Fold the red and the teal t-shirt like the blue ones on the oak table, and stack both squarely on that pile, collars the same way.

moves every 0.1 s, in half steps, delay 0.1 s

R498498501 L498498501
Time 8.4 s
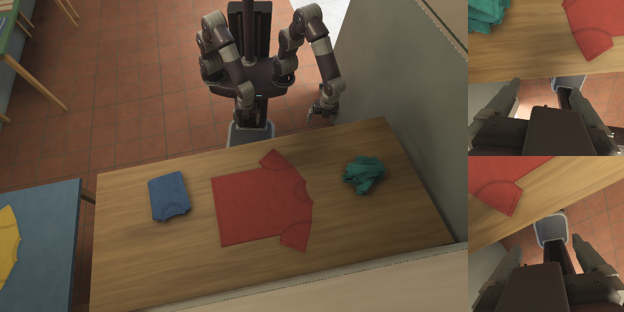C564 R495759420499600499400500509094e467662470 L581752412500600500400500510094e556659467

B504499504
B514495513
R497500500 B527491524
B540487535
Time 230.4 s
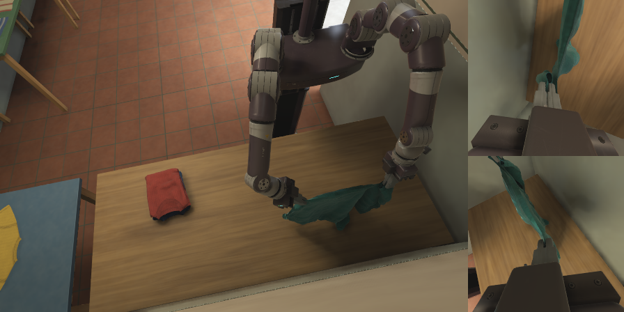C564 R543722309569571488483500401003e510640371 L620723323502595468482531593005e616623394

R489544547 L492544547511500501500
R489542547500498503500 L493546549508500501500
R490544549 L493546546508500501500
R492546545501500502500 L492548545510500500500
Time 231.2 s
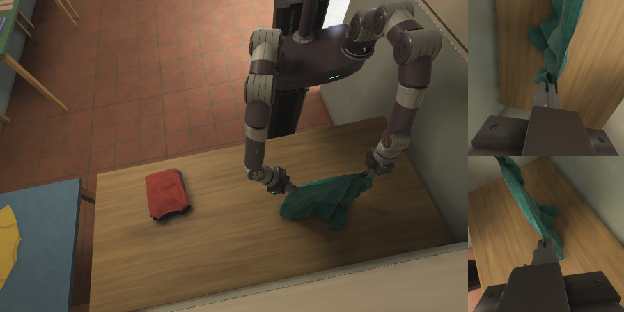C564 R540745328567573490485500401003e507645373 L616745343501599487482513597005e614630391

R492546547500498503500 L492546547508500501500
R491546546500498503500 L493546546510500500500
R491544546 L493546546510500500500
R491544546500498503500 L492546545508500501500
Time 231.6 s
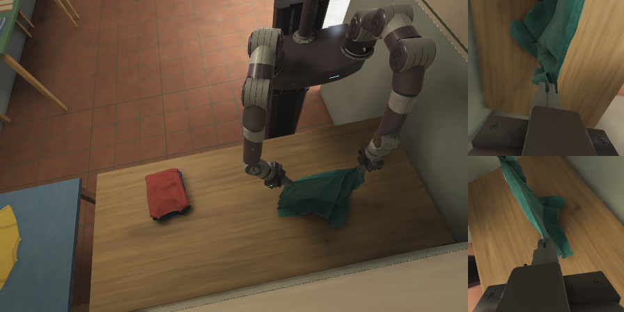C564 R538755338566574491487500401003e505650374 L614756353501600494481506598005e614636389

R491544546 L492546545508500501500
R492544545 L494544543
R491542543501498504500 L494544543
R491542543 L494544543
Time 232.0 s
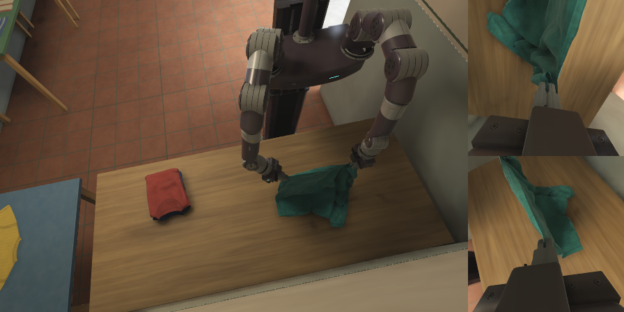C564 R536764347566575492488500401003e503657375 L613765361500600500481500598005e613643387

R491542543 L494542543
R494542543500498503500 L493542542
R493542542 L493544542
R491542540500500503500 L494544541
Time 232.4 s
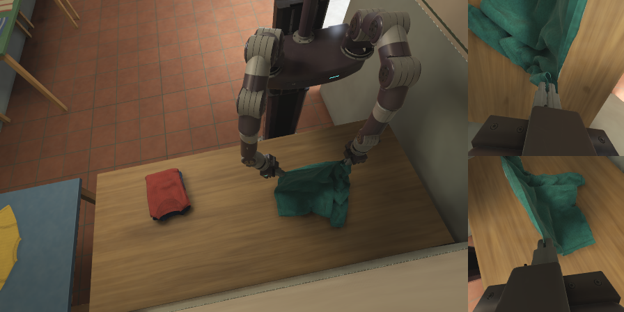C564 R534776357564576493489500401003e501664377 L611776371500600500481500598005e611650387

R492542545501498504500 L494544541
R491540543 L494542541
R491542543 L494542543e493540488
R493542542500498503500 L493542542e491542482
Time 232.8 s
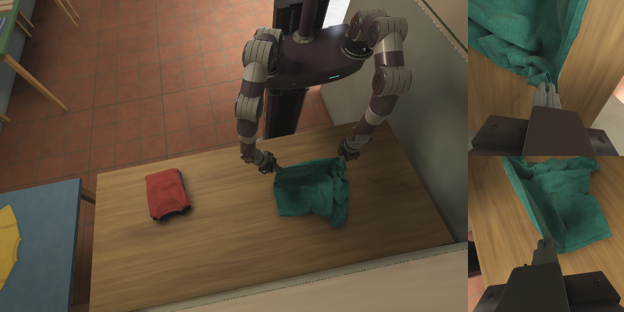C564 R533784365563577494491500400003e499672379 L609785379500600500481500598005e610659387

R493542542 L493544542
R491544543 L494546543
R491544546 L492546545
R491546546 L492546547
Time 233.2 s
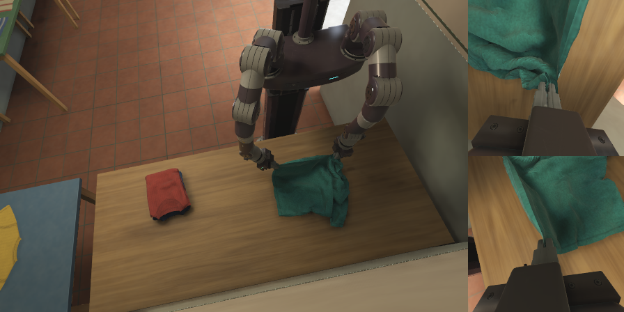C564 R531796375562578495491500400003e496682383 L607797389500600500481500598005e608669385

R491546546 L493546546
R491544546 L492548545
R493542542 L493544542
R496524527 L497526525
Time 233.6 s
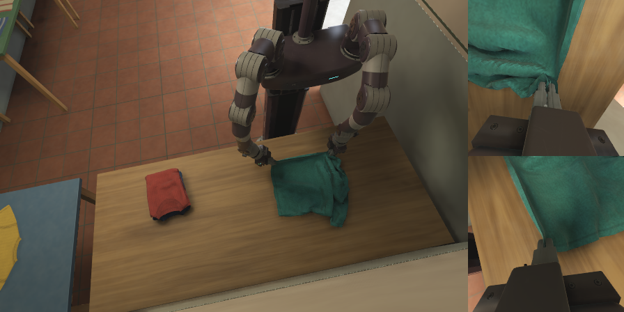C564 R529806385563578495491500400003e492692388 L606808399500600500481500598005e605681387

L500508510
hold
R501498502501500502500
hold
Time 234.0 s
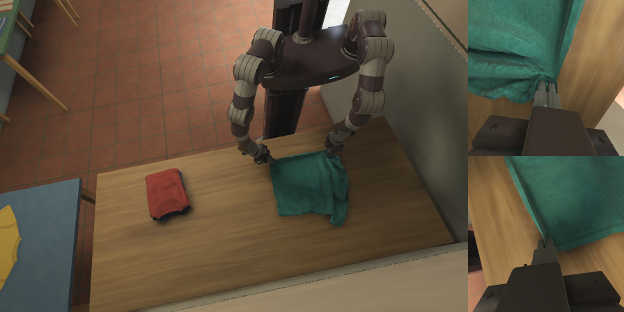C564 R528810389562578495491500400003e491696390 L605811402500600500481500598005e604685389

R500498500
L501498504
L498500514
L494504525
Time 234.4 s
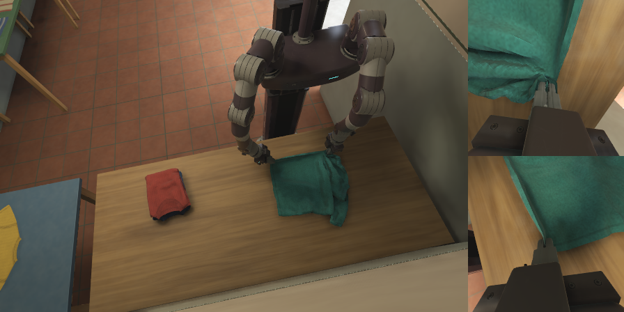C564 R528810388562578495491501400003e492695390 L605811402500600500481500598005e604685389

L493504529
L494502528500502500530
L497498518
L499492508500500500519
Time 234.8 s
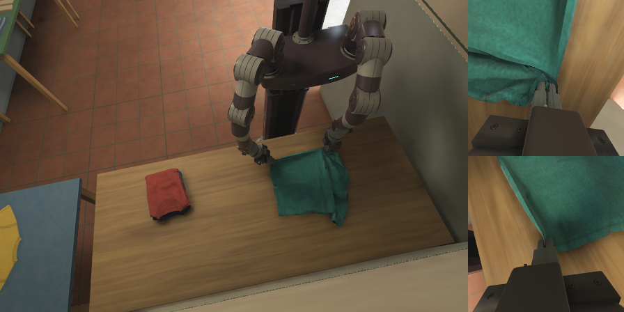C564 R528810389562578495491501400003e492695390 L603812408500600500482500598018e601686390

L501480502
L503470500
L502466503
L502466503500500500505
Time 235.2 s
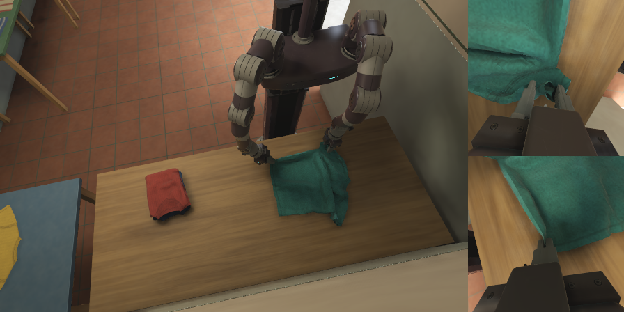C564 R528810388562578495491501400003e491695390 L603808408500600500482500598037e601683389

L504466502
L504466502
L502466503
L506466498500500500506
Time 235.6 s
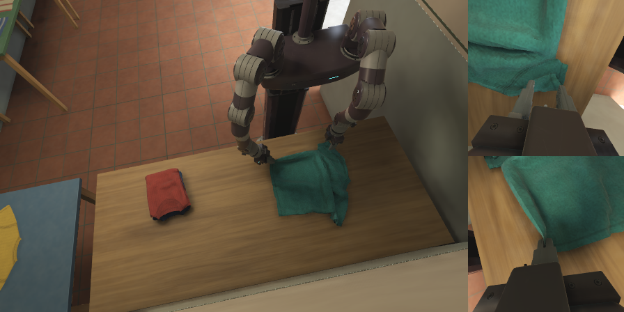C564 R528810388562578495491501400003e491695390 L604800409500600500482500598042e601676388

L522464473
L540462448
L548462438
L548460436500500500505
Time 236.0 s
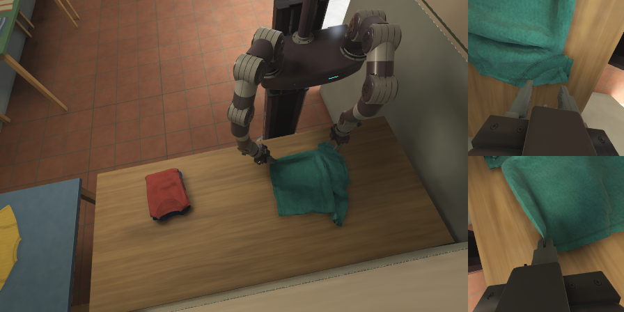C564 R528810389562578495491501400003e491695390 L608792402500600500482500598048e608667387

L546460435
L546460435500500500503
L545460438
L547460437500500500503
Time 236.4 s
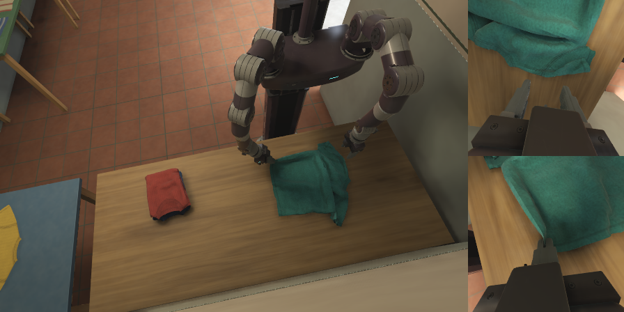C564 R528810388562578495491501400003e491695390 L618784387499600500482500598056e619656386

L546460435
L542464441
L527476463
Le499498508
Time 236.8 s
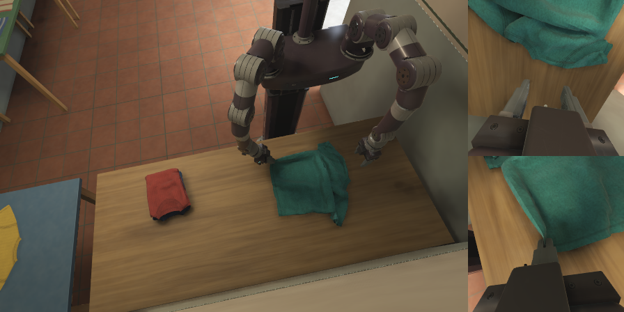C564 R528810388562578495491501400003e491695390 L628776373500600500482500598059e626649386

L500498500
hold
hold
hold
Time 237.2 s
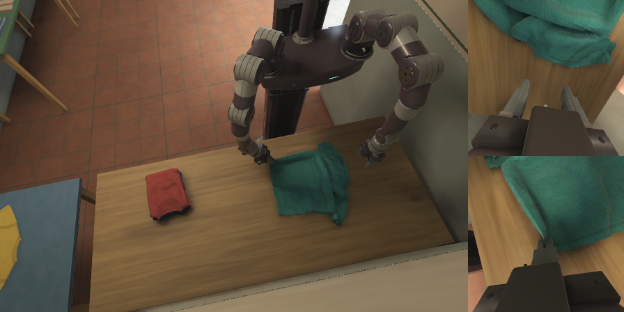C564 R528810389562578495491501400003e491695390 L629775371500600500482500598059e626649387

hold
hold
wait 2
Re498500494 Le498502507
Re497500493 Le496502508
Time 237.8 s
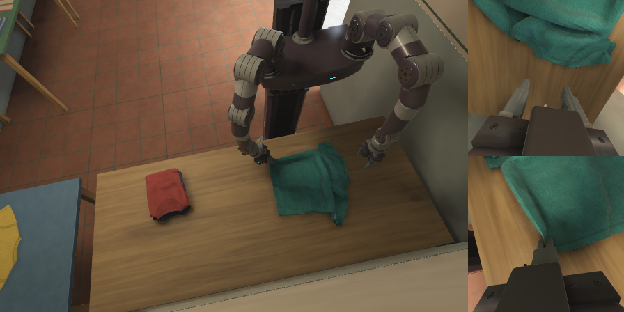C564 R528810388562578495491501400003e491695390 L629775371500600500482500598059e626649387

Re498500491 L501496504e496502508
R501496502e497500493 Le498500507
Re499500496 Le498502504
Re500500497 L501498502e498502501
